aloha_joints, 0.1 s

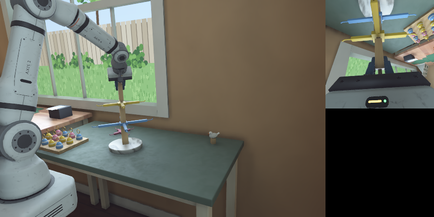R joints 5 13 107 47 41 -81, 627 62 323, 46 45 -77, -70 71 0, 21. Torso joints 415. Camera -278 -691 487, 84 48 -24, 48 -88 -5
[0.082, 0.226, 1.871, 0.825, 0.724, -1.406, 0.19, 0.415]

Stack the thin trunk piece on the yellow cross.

[0.082, 0.230, 1.884, 0.839, 0.712, -1.426, 0.12, 0.415]
